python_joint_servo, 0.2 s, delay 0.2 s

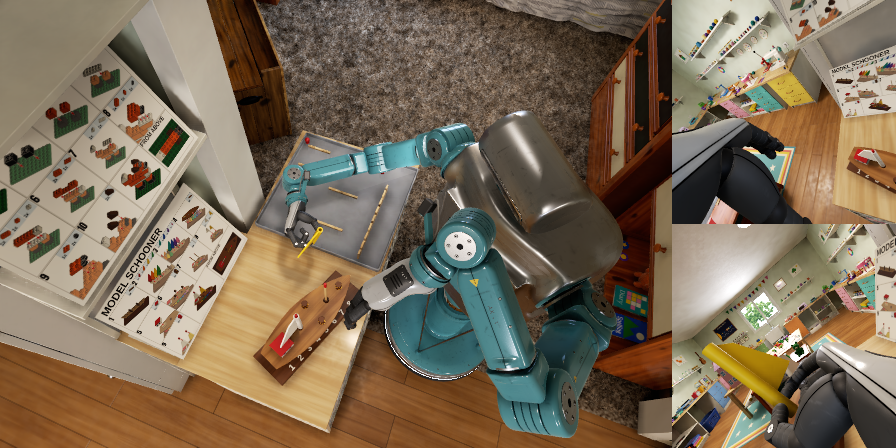R joints 19 37 1 84 120 -79 2, 446 -243 213, -35 93 -13, 93 36 3, 1, tips 18 34 106, 18 57 108, 7 44 63. L joints 127 18 -62 89 82 -115 68, 448 70 571, 0 0 -100, -100 0 0, 96, tips 15 12 123, 21 -106 124, 4 -106 125. Torso joints 302. Base. Camera 610 233 1273, -20 -42 -88, -90 44 0
right.servo_j([0.326, 0.650, 0.017, 1.463, 2.092, -1.378, 0.036])
right.gripper.move(0.001)
right.move_thumb(0.018, 0.034, 0.106)
right.move_index(0.018, 0.057, 0.108)
right.move_middle(0.007, 0.044, 0.063)
left.servo_j([2.225, 0.312, -1.086, 1.548, 1.436, -2.013, 1.180])
left.gripper.move(0.096)
left.move_thumb(0.015, 0.012, 0.123)
left.move_index(0.021, -0.106, 0.124)
left.move_middle(0.004, -0.106, 0.125)
torso.move(0.302)
base.move(0.000, 0.000, 0.000)

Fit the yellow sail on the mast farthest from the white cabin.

right.servo_j([0.328, 0.488, -0.067, 1.609, 2.060, -1.165, 0.247])
right.gripper.move(0.000)
right.move_thumb(0.019, 0.045, 0.100)
right.move_index(0.020, 0.045, 0.101)
